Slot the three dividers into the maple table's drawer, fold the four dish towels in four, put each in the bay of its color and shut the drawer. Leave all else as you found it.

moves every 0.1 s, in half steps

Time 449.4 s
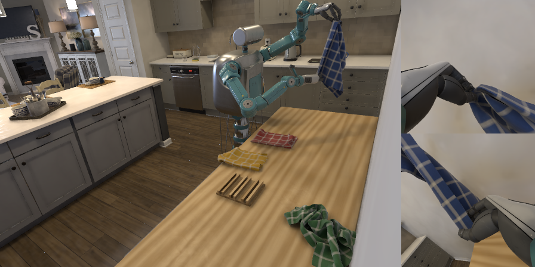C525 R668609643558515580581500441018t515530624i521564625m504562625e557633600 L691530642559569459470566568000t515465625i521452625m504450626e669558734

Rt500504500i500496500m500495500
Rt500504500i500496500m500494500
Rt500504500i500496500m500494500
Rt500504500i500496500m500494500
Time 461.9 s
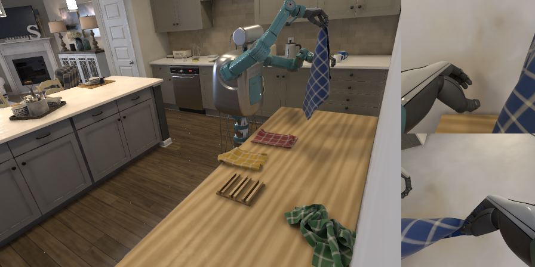C525 R667535625556573461582457538000t514538626i517550625m505549626e574556605 L692600661499553415410537524041t515481624i521426625m504425625e676617773

L497516525479500530500
L497516525479500530500
L497516525479500530500
L494516523479502528500
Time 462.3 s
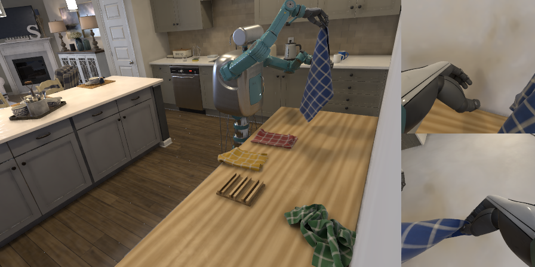C525 R667535626556573461582457538000t514538626i517550625m505549626e574556605 L691602666489538408404518519041t515481624i521426625m504425625e672622781

L494516523479502528500e480514536
L496514521481500528500e482512532
L497510517486500521500
L498508509492500512500
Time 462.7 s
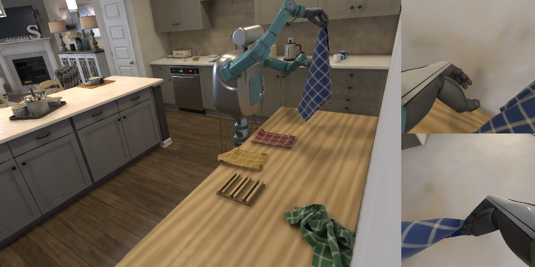C525 R667535626556573461582457538000t514538626i517550625m505549626e574556605 L690605671482522404402502519041t515481624i521426625m504425625e668625787

L499504504497500505500
L498502500498500502500
L500500500
hold
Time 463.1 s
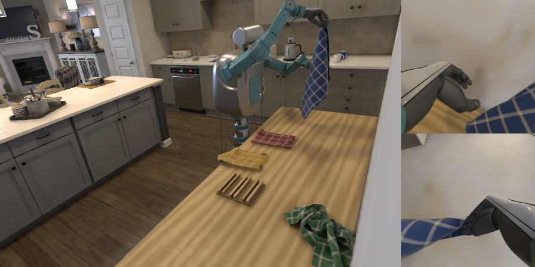C525 R667535626556573461582457538000t514538626i517550625m505549626e574556605 L690605671482520404402500519041t515481624i521426625m504425625e667626788

hold
hold
hold
hold
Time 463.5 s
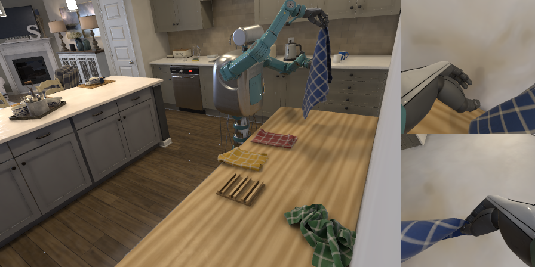C525 R667535625556573461582457538000t514538626i517550625m505549626e574556605 L690605671482520404402500519041t515481624i521426625m504425625e667626788

hold
hold
hold
hold
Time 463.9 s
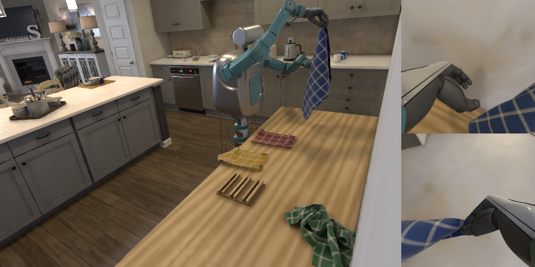C525 R667535625556573461582457538000t514538626i517550625m505549626e574556605 L690605671482520404402500519041t515481624i521426625m504425625e667626788

hold
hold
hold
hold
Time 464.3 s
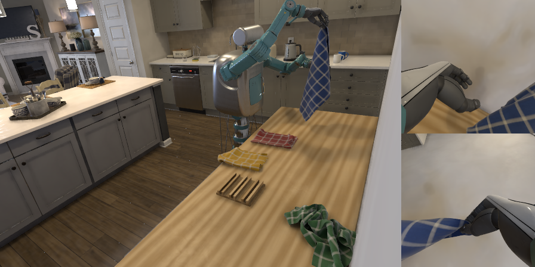C525 R667535626556573461582457538000t514538626i517550625m505549626e574556605 L690605671482520404402500519041t515481624i521426625m504425625e667626788

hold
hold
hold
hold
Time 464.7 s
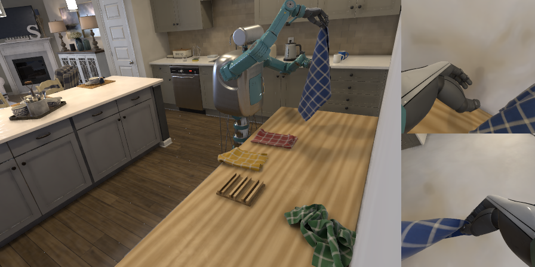C525 R667535626556573461582457538000t514538626i517550625m505549626e574556605 L690605671482520404402500519041t515481624i521426625m504425625e667626788

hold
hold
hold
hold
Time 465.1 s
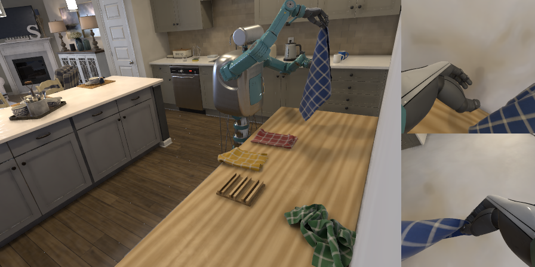C525 R667535626556573461582457538000t514538626i517550625m505549626e574556605 L690605671482520404402500519041t515481624i521426625m504425625e667626788

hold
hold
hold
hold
